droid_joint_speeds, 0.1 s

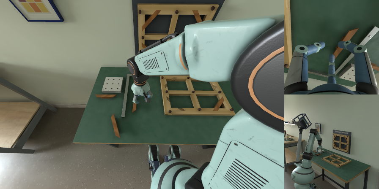R joints -33 10 111 -9 51 -46, 350 221 67, 1 -2 -100, 11 99 -2, 41, tips 0 -29 146, 24 14 146, -25 14 147. Torso joints 183. Base. Camera 49 211 560, 55 1 -83, 1 -100 0

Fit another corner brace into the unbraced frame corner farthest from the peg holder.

[-0.18, 0.23, -0.13, -0.03, -0.09, 0.03, 0.71, 0.000, 0.000, 0.000, 0.000, 0.000, 0.000, 0.000, 0.000, 0.000, 0.000, 0.000, 0.000, 0.00]
